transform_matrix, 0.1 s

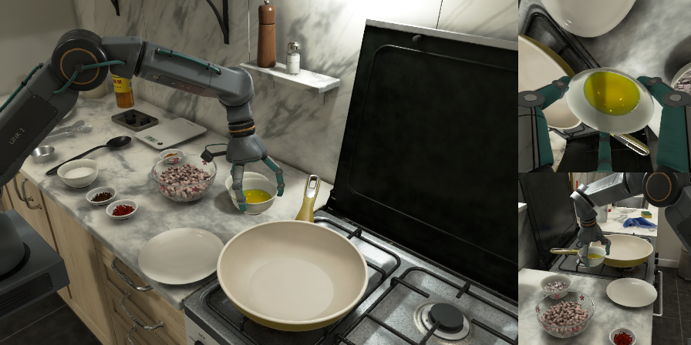R 550 -365 129, -4 -28 -96, 93 34 -14, 101, tips 0 -59 147, 50 29 147, -51 30 147. Camera -79 -986 702, 62 60 -50, 69 -72 0
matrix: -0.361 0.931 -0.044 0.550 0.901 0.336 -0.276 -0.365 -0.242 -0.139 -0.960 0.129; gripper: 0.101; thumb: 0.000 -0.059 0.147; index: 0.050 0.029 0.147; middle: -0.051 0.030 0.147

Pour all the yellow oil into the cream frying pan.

matrix: -0.160 0.982 -0.097 0.529 0.962 0.133 -0.240 -0.406 -0.223 -0.132 -0.966 0.164; gripper: 0.086; thumb: 0.000 -0.048 0.147; index: 0.035 0.020 0.146; middle: -0.037 0.021 0.146
